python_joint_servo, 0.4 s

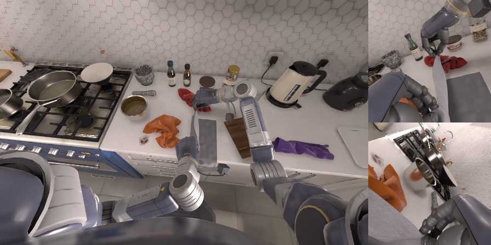R joints 15 35 -29 79 62 -77 -73, 543 -15 562, 27 26 -93, 4 96 28, 0, tips 16 45 122, 24 54 125, 6 52 124, -10 43 56, -22 42 51. L joints -53 -6 -18 121 -53 -91 80, 323 -15 561, 33 -19 -92, -91 -30 -27, 0, tips 16 -46 122, 24 -54 125, 6 -51 123, -10 -43 56, -22 -42 50. Torso joints 724. Base. Head 6 57. Camera 102 7 1095, 54 5 -84, 10 -100 0
right.servo_j([0.256, 0.602, -0.503, 1.373, 1.089, -1.335, -1.275])
right.gripper.move(0.000)
right.move_thumb(0.016, 0.045, 0.122)
right.move_index(0.024, 0.054, 0.125)
right.move_middle(0.006, 0.052, 0.124)
right.move_ring(-0.010, 0.043, 0.056)
right.move_little(-0.022, 0.042, 0.051)
left.servo_j([-0.929, -0.099, -0.319, 2.105, -0.931, -1.593, 1.388])
left.gripper.move(0.000)
left.move_thumb(0.016, -0.046, 0.122)
left.move_index(0.024, -0.054, 0.125)
left.move_middle(0.006, -0.051, 0.123)
left.move_ring(-0.010, -0.043, 0.056)
left.move_little(-0.022, -0.042, 0.050)
torso.move(0.724)
base.move(0.000, 0.000, 0.000)
head.move(0.098, 0.999)

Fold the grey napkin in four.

right.servo_j([0.339, 0.540, -0.432, 1.261, 1.257, -1.370, -1.521])
right.move_thumb(0.018, 0.059, 0.115)
right.move_index(0.021, 0.045, 0.122)
right.move_middle(0.005, 0.045, 0.120)
right.move_little(-0.021, 0.041, 0.051)
left.servo_j([-0.994, 0.101, -0.397, 1.816, -1.003, -1.792, 1.512])
left.move_thumb(0.017, -0.060, 0.115)
left.move_index(0.022, -0.044, 0.121)
left.move_middle(0.005, -0.046, 0.121)
